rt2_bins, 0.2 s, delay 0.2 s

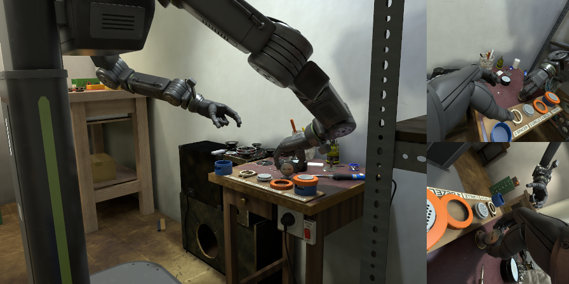R 478 -197 598, 16 34 -92, -46 85 24, 35, tips 13 15 104, 21 62 105, 6 62 105, -8 34 49, -18 33 44. L 414 -16 712, -4 -79 -61, -100 4 1, 65, tips 13 0 105, 20 -76 105, 6 -79 105, -9 -34 55, -18 -33 50. Base. Camera -233 -819 858, 58 79 -19, 80 -60 -4

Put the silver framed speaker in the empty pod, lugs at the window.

0 127 129 128 114 117 128 191 128 128 128 128 128 128 128 128 128 128 128 128 128 128 128 132 128 129 129 132 128 71 128 127 128 128 128 128 128 128 128 129 128 128 129 128 128 128 128 128
